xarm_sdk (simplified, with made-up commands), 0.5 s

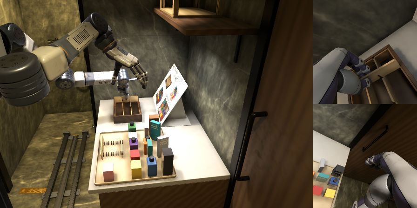R 587 90 447, 0 0 -100, 100 0 0, 96, tips 15 -12 123, 21 106 124, 4 106 125, -13 107 122, -28 104 102. L 445 691 86, 2 4 -100, 24 -97 -3, 0, tips 15 -40 124, 24 -54 126, 6 -55 125, -10 -43 56, -22 -42 51. Base. Camera 743 -685 772, -6 88 -47, 100 8 1
right.set_servo_cartesian([587.2, 90.4, 446.7, 180.0, 0.0, 90.0])
right.set_gripper_position(850)
right.move_thumb(14.9, -12.0, 123.1)
right.move_index(21.1, 105.6, 124.2)
right.move_middle(3.9, 106.3, 125.3)
right.move_ring(-12.5, 106.7, 121.6)
right.move_little(-28.1, 104.4, 102.2)
left.set_servo_cartesian([445.2, 691.1, 86.4, -178.1, -1.4, 14.1])
left.set_gripper_position(0)
left.move_thumb(14.7, -40.5, 123.8)
left.move_index(23.7, -54.3, 125.6)
left.move_middle(5.8, -55.0, 125.0)
left.move_ring(-9.9, -43.0, 56.2)
left.move_little(-22.2, -42.1, 51.0)
base.move(0.0, 0.0, 0.0)

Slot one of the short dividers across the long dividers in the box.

right.set_servo_cartesian([587.1, 90.7, 446.6, 180.0, 0.0, 90.0])
left.set_servo_cartesian([444.7, 690.8, 85.7, -178.1, -1.4, 14.1])
left.set_gripper_position(127)
left.move_thumb(14.7, -32.6, 124.0)
left.move_index(23.7, -61.5, 125.8)
left.move_middle(5.8, -61.5, 125.3)
left.move_ring(-9.8, -40.9, 59.8)
left.move_little(-21.6, -40.6, 53.5)
base.move(0.0, 0.1, 0.0)
